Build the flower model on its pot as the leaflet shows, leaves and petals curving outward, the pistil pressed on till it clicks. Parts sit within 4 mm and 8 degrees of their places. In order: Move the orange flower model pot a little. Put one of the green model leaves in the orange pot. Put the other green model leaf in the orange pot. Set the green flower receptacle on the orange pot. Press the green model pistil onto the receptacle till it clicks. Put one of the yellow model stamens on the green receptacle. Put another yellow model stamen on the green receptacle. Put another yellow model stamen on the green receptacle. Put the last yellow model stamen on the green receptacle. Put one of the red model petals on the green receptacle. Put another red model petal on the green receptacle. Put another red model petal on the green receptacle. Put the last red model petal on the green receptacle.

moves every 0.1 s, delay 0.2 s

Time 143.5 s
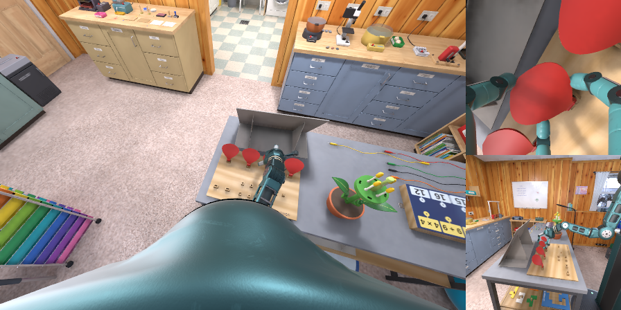C558 R550686356513588545477547415072t500456652i538522652m461522653e508647256

hold
Rt500514497
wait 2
R500497501
R500494501
R500490500
R500488500
R500487500
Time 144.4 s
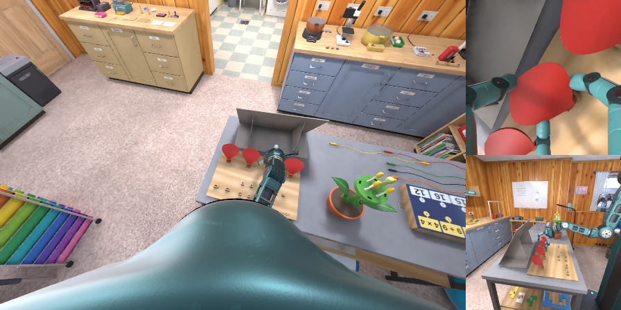C558 R550685356513588545477547415070t500457652i537521652m462522652e508647257

R500487500
R500488500
R500490500
R500494500
hold
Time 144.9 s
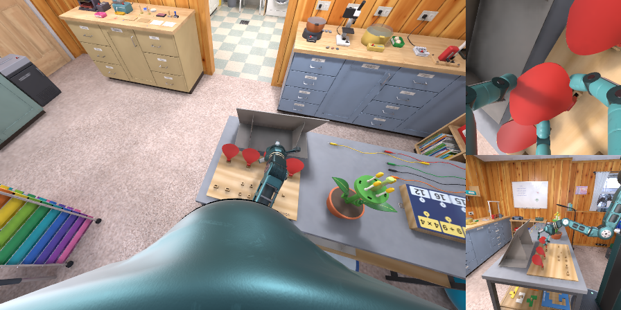C558 R550678356513588545477547415070t500457652i537521652m462522652e508646257

hold
R503492500
R508485500500501500500
R515478500i485490496m516490496
R521476500500502500500i485490496m515490496
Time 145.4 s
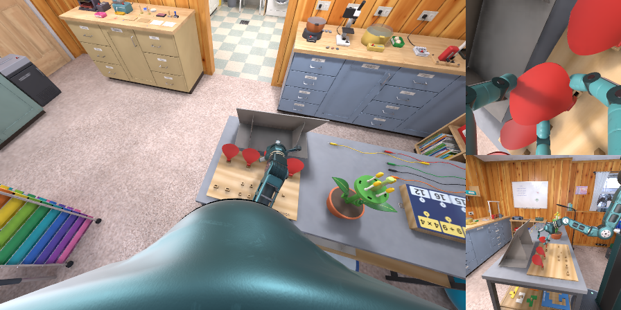C558 R551675356513588545477547415070t500457652i537521652m462522652e509646258

R527472499501502499500i485490496m515490496
R533469498501503499500i485490496m515489496
R537466497501503500500i485489496m515489496
R540466495500504500500i485489496m515489496
R542466493500504499500i485489496m515489496
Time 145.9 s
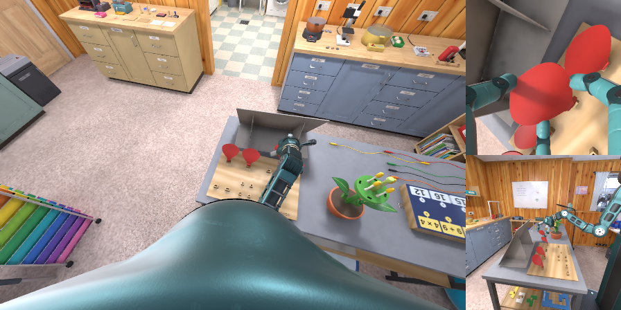C558 R562662356515588546474548416070t500457652i537521652m462522652e514644264

R543466492501504499500i485489496m515489496
R543467491501504499500i485489496m515489496
R543468489501504499500i485489496m515489496
R544470486501505499500i485489496m515489496
R544471484501505499500i485489496m515489496
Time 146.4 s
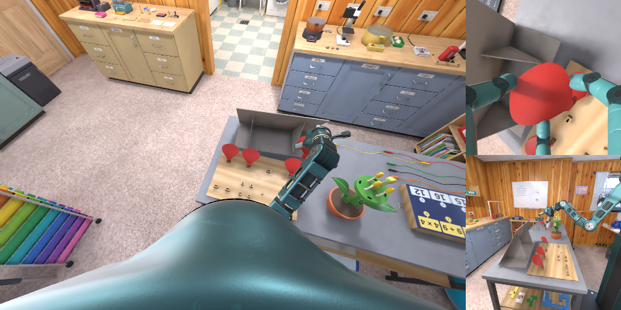C558 R586643352520587546468550419070t500457652i537521652m462522652e531637273

R544473482501505499500i485489496m515489496
R544474480501505499500i485489496m515489496
R544477477502506499500i485489496m515489496
R544480475502506499500i485489496m515489496
R543484471501506499500i485489496m515489496
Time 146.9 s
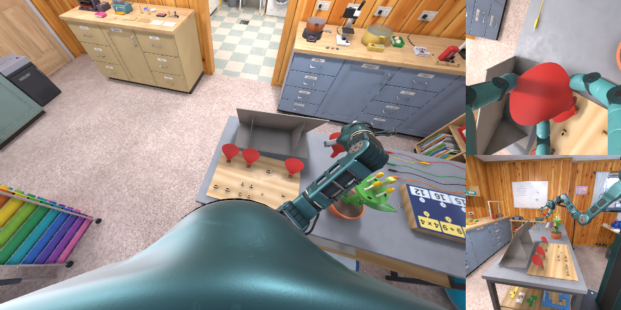C558 R607630344524586546463551423070t500457652i537521652m462522652e544630274

R541487469501506499500i485489496m515489496
R537492467501506499500i485489496m515489496
R532497468502505499500i485489496m515489496
R525503471501504499500i485489496m515489496
R518508476501503500500i485489496m515488496
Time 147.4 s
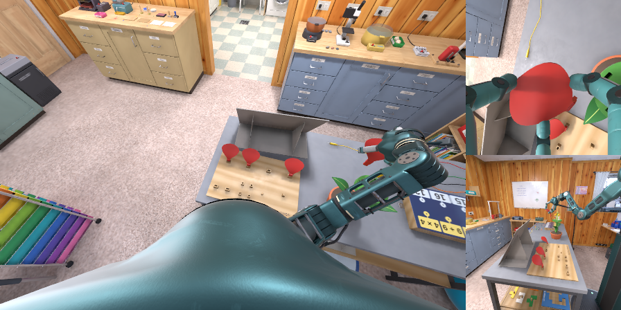C558 R629622329530584545455554429070t500457652i537521652m462522652e556623269

R510513485500502500500i485489496m515488496
R504515493i485488496m515488496
R501510498i485488496m515488496
Ri485488496m515488496
Ri485488496m515488496
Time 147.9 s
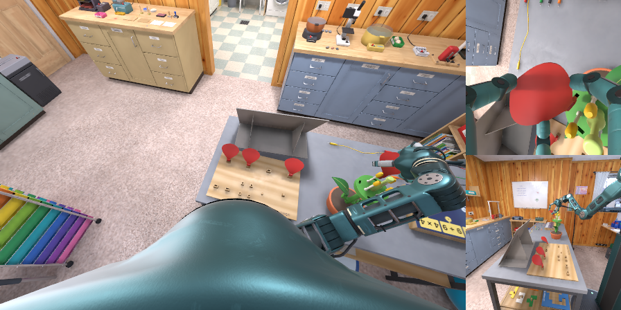C558 R638627318532584545452555431070t500457652i537521652m462522652e558624263

R499500500i485488496m515488496
Ri486488496m515488496
R499502501i486488496m515488496
R499504501i486488496m514488496
R499504500i486488496m514488496
R500504500i486488496m514488496
R500504500i486488496m514488496
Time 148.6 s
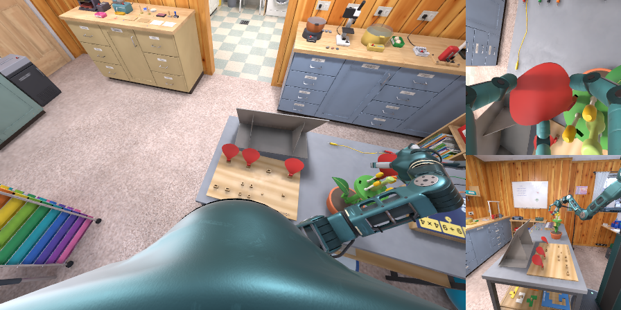C558 R638629318532584544453555431070t500457652i537521652m462522652e557624263

R500505500i486488496m514488496
R500505500i486488496m514488496
R500505500i486488496m514488496
Ri486488496m514488496
Ri486488496m514488496
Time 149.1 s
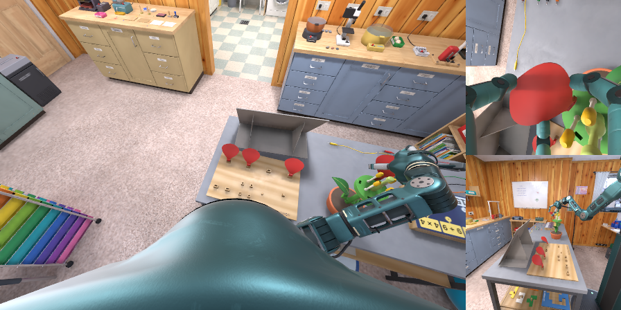C558 R638631319532584544452555431070t500457652i537521652m462522652e556625263

Ri486488496m514487496
Ri486488496m514487496
Ri486488496m514487496
R500502500i486487496m514487496
R500504500i486487496m514487496
R500505500i486487496m514487496
R500504500t500511498i489490497m511490497
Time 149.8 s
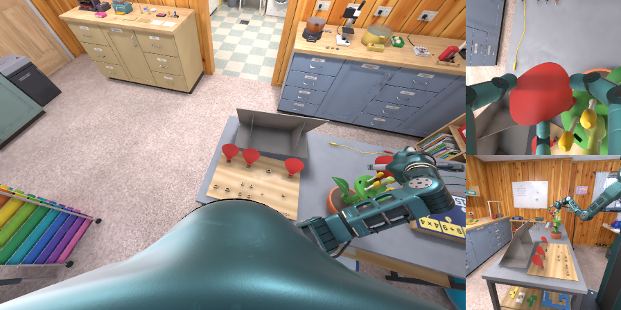C558 R638633318532584544452555431070t500457652i537521652m462522652e556626262

R500503500t500504499i496497499m504497499
Rt500499500i501500500m499500500
Rt500499500
Rt500498500i501501500m499501500
Rt500498500i502501500m498501500
Rt500497500i503502500m497502500
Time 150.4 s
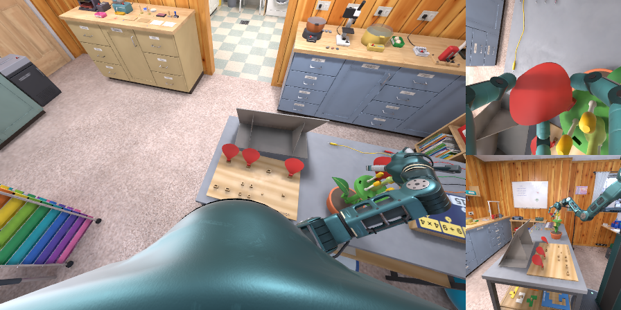C558 R638634319532584544452555431074t500454652i539522652m461523652e555626262

hold
Rm499501500
hold
R499499499
R497493496
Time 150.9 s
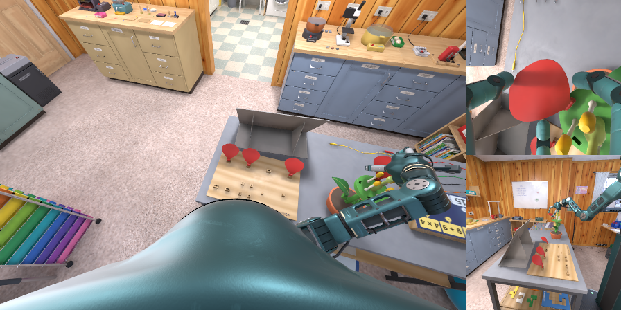C558 R638634319532584544452555431080t500451652i541524652m458524652e555626262

R494486492t500497500i503502500m498501500
R490478491t500495500i505503500m495503500
R486475493499498500500
R479478507495493498500
R472485523492488497500
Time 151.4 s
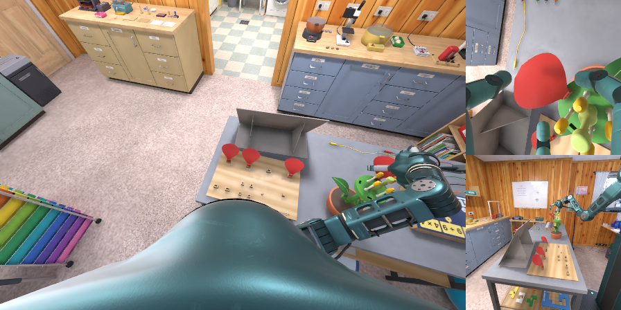C558 R635627316532583544453555431087t500448652i545526652m455526652e555626261

R468491534490484496500
R467494535490483496500
R466497533490483495500
R465500531491484495500
R464501530491483495500
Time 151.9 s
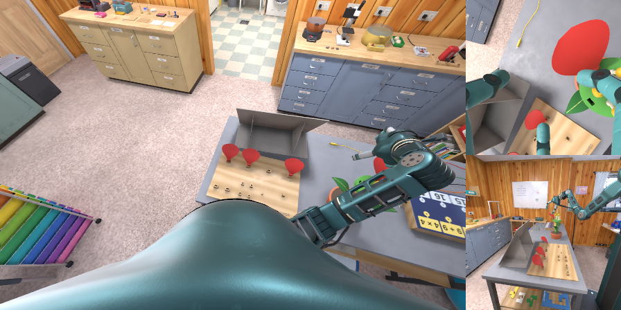C558 R620621328528588539475546415091t500447652i546527652m453527652e555624268

R464502529491483495500
R463504528492483495500
R463506527493483494500
R463507524493482494500
R462508523493482494500
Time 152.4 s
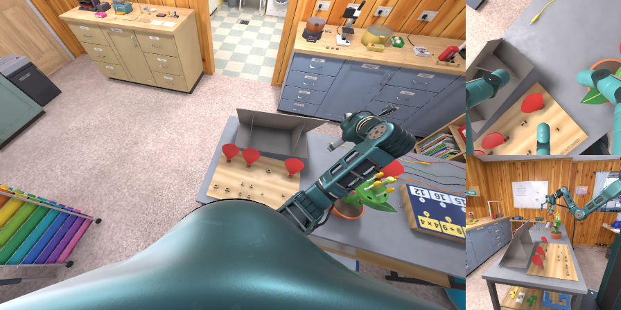C558 R601623343527591533506532406091t500447652i546527652m453527652e550623279

R461509521494482495500
R460510520494483495500
R461510519494483494500
R460511519495482494500
R460513517496482494500
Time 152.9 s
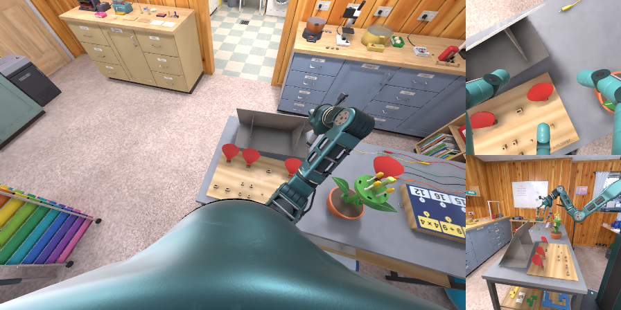C558 R578628355527591530542517411091t500447652i546527652m453527652e540625288

R459515515495482494500
R459515513496481494500
R459516512496481494500
R459517511496482495500
R459518510496482495500
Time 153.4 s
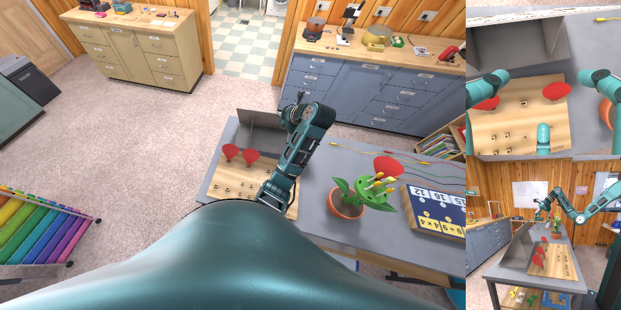C558 R557635363527591532570504429091t500447652i546527652m453527652e529629290

R459519508497482495500
R459520506498481494500
R459521505498481495500
R458522504498481495500
R459524502498481495500
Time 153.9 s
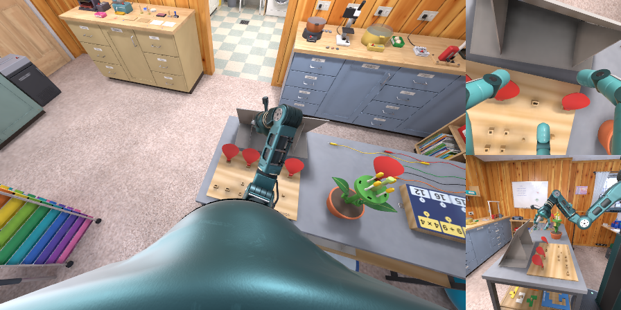C558 R536646367525590536589493456091t500447652i546527652m453527652e518633289

R458525501498481495500
R459527500498481496500
R459528499499481496500
R460529497499481496500
R461531496499482496500
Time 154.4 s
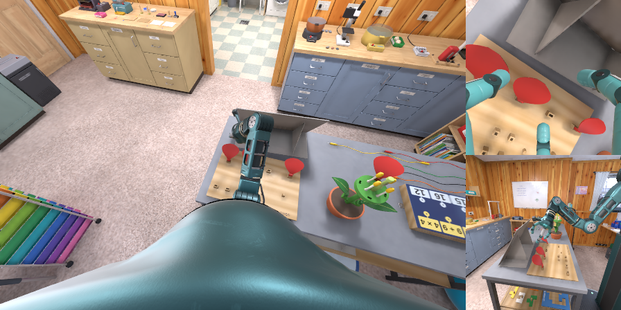C558 R516658368521589541598484485091t500447652i546527652m453527652e511636286

R466530496499484497500
R471528496499486497500
R479524499500489498500
R487521501500492499500
R494513501
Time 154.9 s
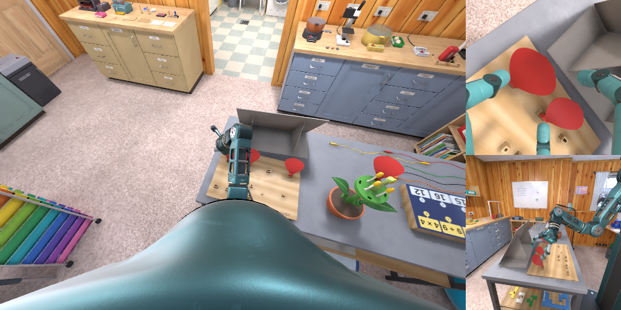C558 R498673366515588545596477514091t500447652i546527652m453527652e504639281

hold
hold
hold
R501506503
R502513506
R503516508
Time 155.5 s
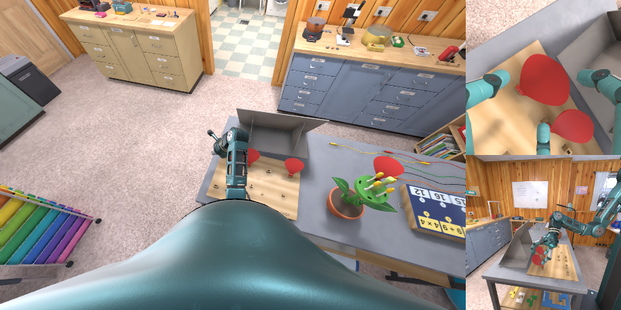C558 R496677367513588545595477519091t500447652i546527652m453527652e503640280

R503516509
R502513507
R501510505
R501505502
hold
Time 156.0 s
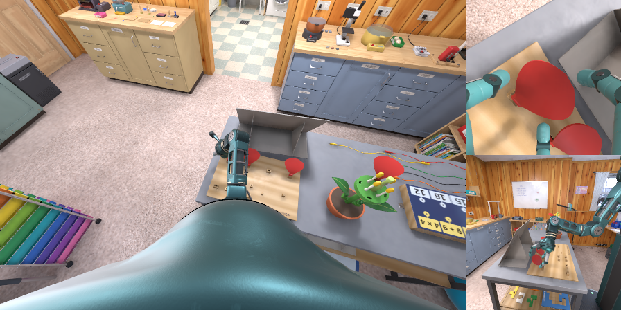C558 R497685370513588545595477519091t500447652i546527652m453527652e503639282

R500500500
Rt500503500i497498500m503498500
Rt500505500i495497500m505497500
Rt500505500
Rt500505500i496497500m504497500
Rt500505500i496498500m504498500
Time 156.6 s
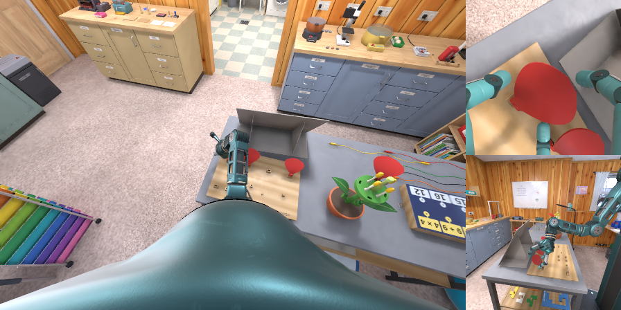C558 R497686371513588545595477519086t500449652i544525652m456526652e503639283

Rt500505500i496498500m504498500
Rt500505500i496498500m504498500
Rt500500501i500500501m504498500
Rt500504499i494497499m506497499
Rt500510498i487493497m512493498
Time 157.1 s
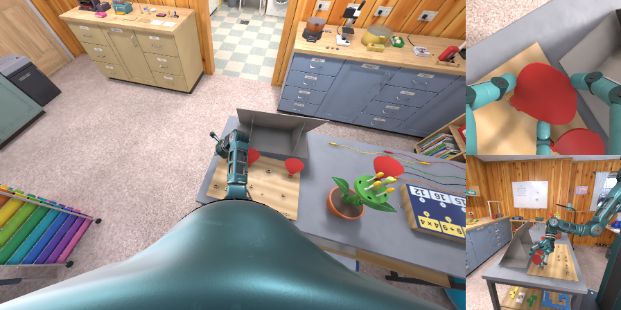C558 R497686371513588545595477519074t500456653i539523653m461523652e503639283

Rt500515496i482489495m517490496
hold
hold
R500497500
R500494500
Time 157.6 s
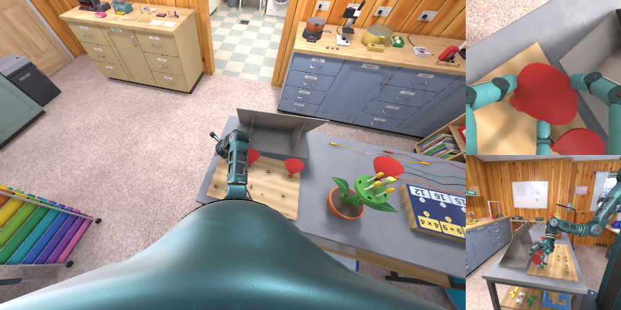C558 R497686371513588545595477519070t500458652i538522652m463522652e503639283

R500490500
R500488500
R500487500
R500487500
R500488500
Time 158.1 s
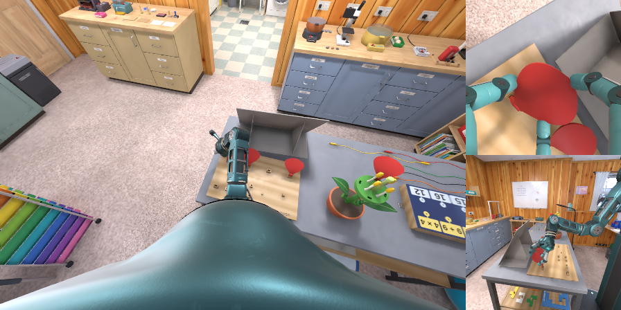C558 R497681371513588545595477519070t500458652i538522652m463522652e503638283

R500490500
R500494500
hold
hold
R501491499500499499500
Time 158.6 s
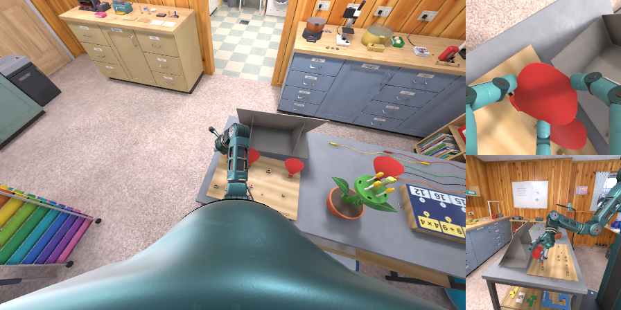C558 R497677371513588545595477519070t500458652i538522652m463522652e503638284

R502482498501499498500
R504473495503498496500
R507470491504497493500
R511470487507495489500
R515474483508494486500
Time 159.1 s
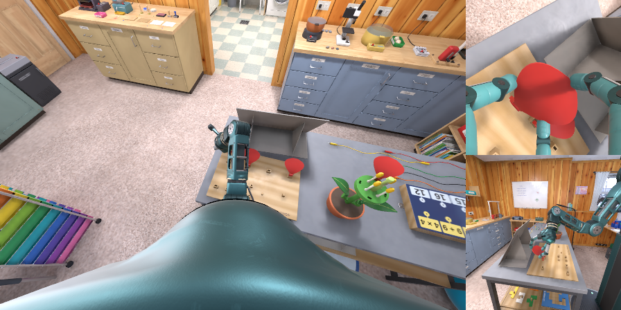C558 R499667369516586549593470521070t500458652i538522652m463522652e503638284

R517479482509493484500
R518483483509493483500
R518486484509493483500
R519488484509493483500
R519490485509493483500
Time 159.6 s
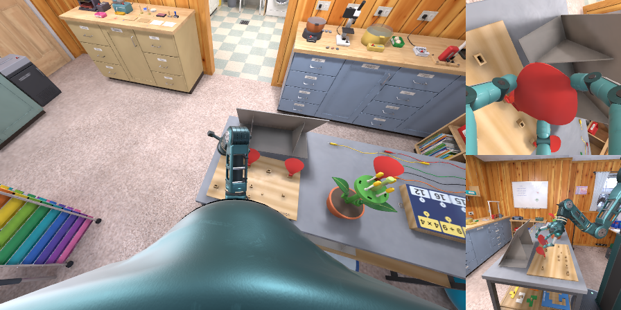C558 R507656361529572563580446524070t500458652i538522652m463522652e502642276

R520491486509493483500
R520492486509493483500
R521493487508493483500i483489496m516492496
R521493487508493483500m517492496
R521493488507492483500m517492496
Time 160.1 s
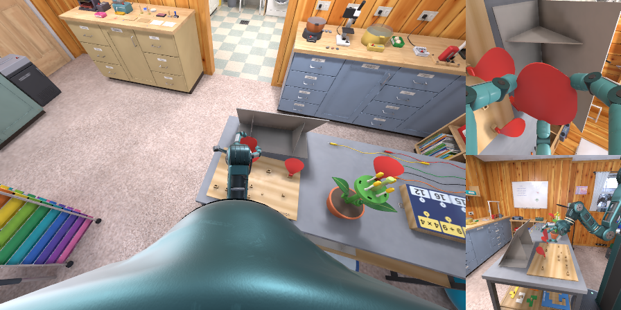C558 R517651354538550578557421523070t500458652i538522652m463522652e502646261

R522494489507492483500m517492496
R522494489507493482500m517492496
R523495489507493482500i483489496m517492496
R523495490506493482500m517492496
R523495491505493482500m517492496
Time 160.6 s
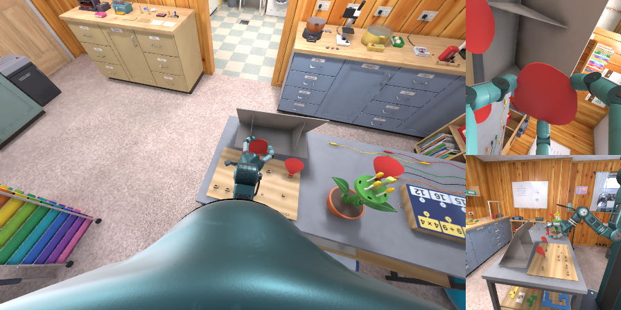C558 R530646348538525589523404517070t500458652i538522652m463522652e501648243

R522495492505493482500m517492496
R523495492505494482500m517492496
R523495493504494481500m517492496
R523495494503494481500i483489496m517492496
R523495494503495481500t500512498i483489496m517492496
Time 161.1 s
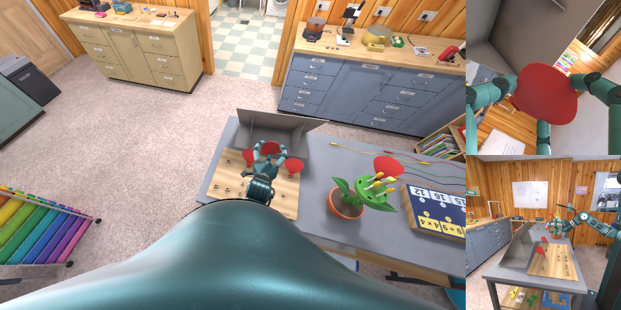C558 R542643344531505595489401509070t500458652i538522652m463522652e497647235

R523495495503495481500i483489496m517492496
R523495495502495480500i483489496m517492496
R523494496500496480500i483489495m517492495
R523494496499497480500i483489495m517492495
R522495497499498480500i483489495m517493495
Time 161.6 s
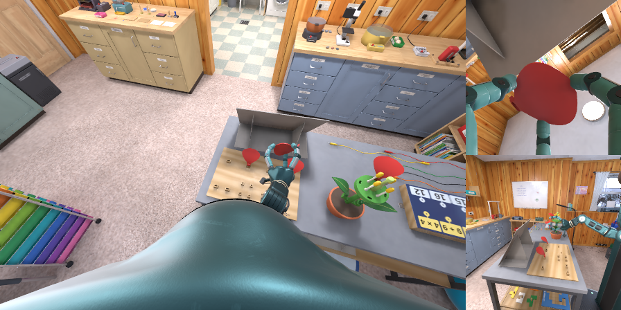C558 R552640342522493597458409503070t500457652i538522652m463522652e495647235

R521496497499498480500i483489495m516493496
R520496498497499481500i483489495m516493496
R520495498496500481500i484489495m516493496
R518495498495500481500i484489495m516493496
R518496497495501481500i484489495m516493496
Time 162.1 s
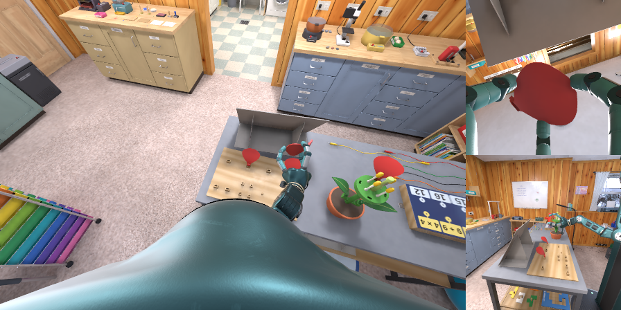C558 R563638341515490598429430503070t500457652i538522652m463521652e496647239

R517497497494502481500i484489496m516493496
R516497497493503481500i484489496m516493496
R514498497491504482500i484489496m516493496
R513498496490505483500i484489496m516493496
R511499495490505484500i484489496m516493496
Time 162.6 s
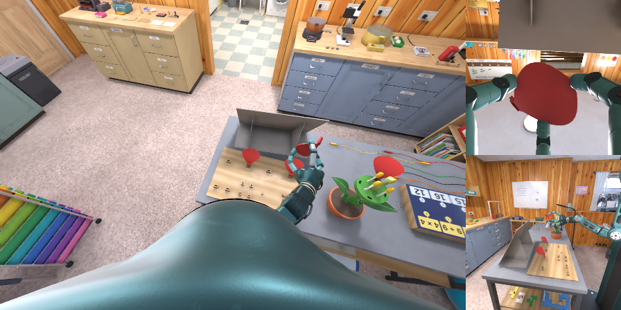C558 R573636339515497599408462513070t500457652i538522652m463521652e500648243

R510499495489506485500i484489496m516493496
R510499494488507486500i484488496m516493496
R509500493488507486500i484488496m516493496
R508501492487508487500i484488495m516493496
R507501492486508488500i484488495m516493496
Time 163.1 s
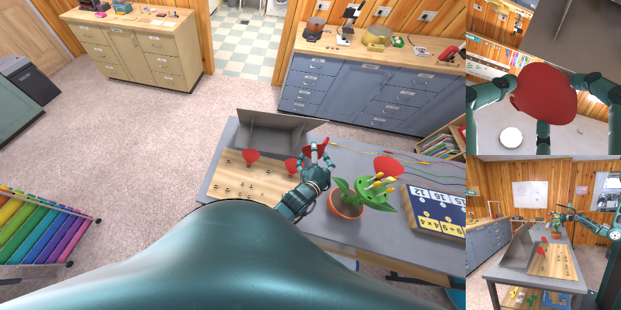C558 R578636337525511596404489526070t500457652i538522652m463521652e500648243

R507500490485508490500i484488495m516493496
R506501490486508491500i484488496m516493496
R504500493491505494500i484488496m516493496
R501500498496502498500i484488496m516493496
Ri484488495m516493496
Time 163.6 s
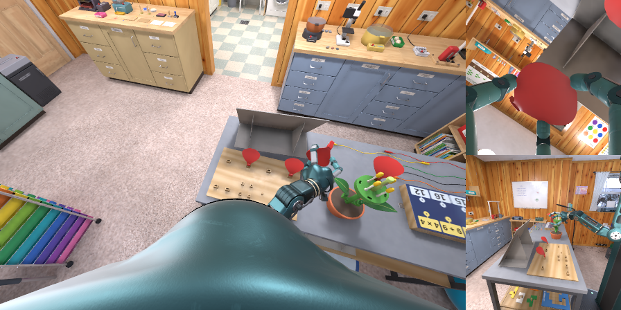C558 R582637331542528587409516539070t500457652i538522652m463521652e500648243

R500500500i484488495m516493496
R500500499500501500500i484488495m516493496
R502501494494504497500i484488495m516493496
R504501490487506495500i484488495m516493496
R505501487483508495500i484488495m516493496
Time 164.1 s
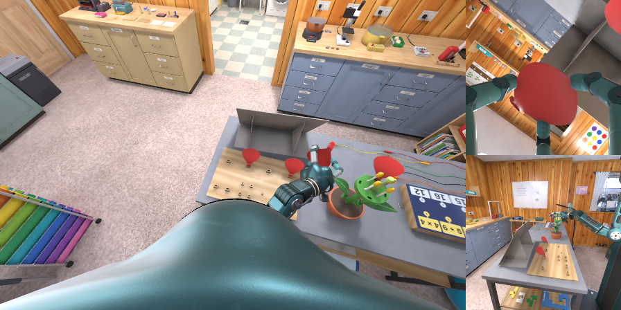C558 R583637330545530584411519541070t500457652i538522652m463521652e500648243

R505501485482509495500i484488495m516493496
R506500484482509496500i484488495m516493496
R506500483482509498500i484488495m516493496
R506499483482508500500i484488495m516493496
R506499482482508501500i484488495m516493496
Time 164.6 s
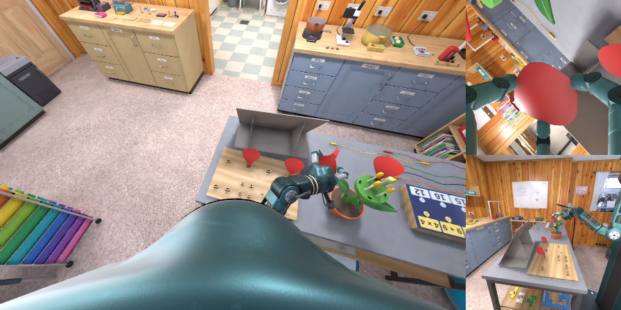C558 R586638323558548566419538544070t500457652i538522652m463521652e502648245

R507498481482508502500i484488495m516493496
R507498481481507504500i484488495m516493496
R508496481481507505500i484487495m516493496
R508496482482506507500i484487495m516493496
R509496482483506508500i484487495m516493496
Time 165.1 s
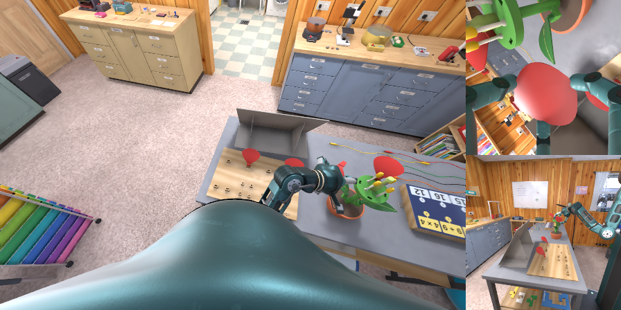C558 R590638311563570535423550540070t500457652i538522652m463521652e509647255

R510495483483505509500i484488496m516493497
R511494483483504511500i484487496m516493497
R511493484484503512500i484487495m516493496
R512493485485503513500i484487495m516493496
R513493486485503514500i484487495m516493496
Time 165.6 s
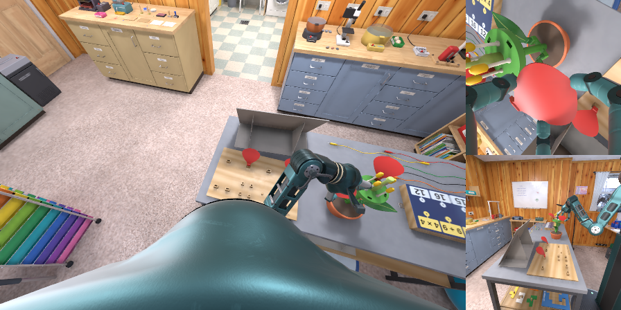C558 R595636301551586507417546531070t500457652i538522652m463522652e521642268

R513493487486502514500i484487495m516493496
R514493489487501515500i484487495m516493496
R515493490488500516500i484487495m516493496
R516492491488500516500i484487495m516493496
R516492493489499517500i484487495m516493496
